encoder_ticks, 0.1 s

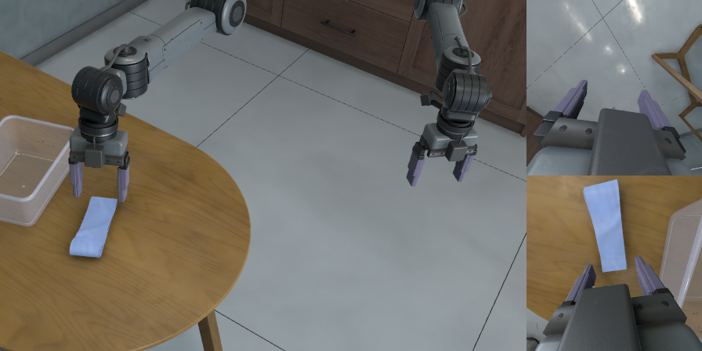R joints 7 1 46 88 -3 -85 -27, 397 -539 43, 18 -5 -98, -27 -96 0, 74. L joints 4 -1 -16 91 0 -96 16, 445 130 49, 0 0 -100, 0 -100 0, 94. Torso joints 495. Base. Camera 1355 -532 963, -70 23 -67, 22 97 9
2130,2054,2571,3054,2012,1085,1737,74,2099,2034,1865,3084,2052,959,2227,94,495,0,0,2048

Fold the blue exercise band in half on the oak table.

2121,1999,2622,3165,1989,1053,1707,89,2098,2034,1865,3084,2052,959,2227,94,495,0,0,2048
